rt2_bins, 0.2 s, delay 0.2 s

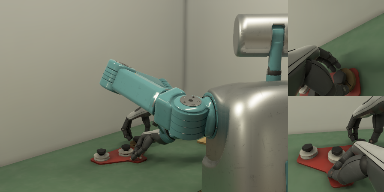R 458 313 18, -7 66 -74, 99 10 0, 0, tips 18 42 124, 17 50 125, 6 45 63. L 595 274 41, 0 1 -100, -47 -88 -1, 44, tips 15 -17 124, 25 -75 126, 7 -77 126. Base. Camera -842 562 550, 95 -21 -23, -22 -98 -1

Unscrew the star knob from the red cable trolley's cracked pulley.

0 128 128 128 128 128 128 255 128 128 128 128 128 128 128 128 128 128 128 128 130 128 46 137 128 128 128 128 128 128 128 128 128 128 128 128
